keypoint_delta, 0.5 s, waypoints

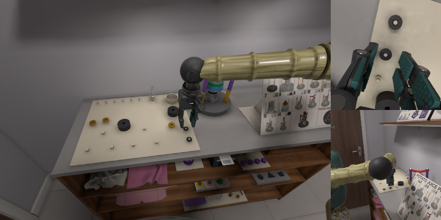R 92 458 454, 0 100 0, -99 0 -12, 36. Base. Head -3 41. Camera 526, 0 66 75, 100 0 0

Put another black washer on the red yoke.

R500537501 B500500500
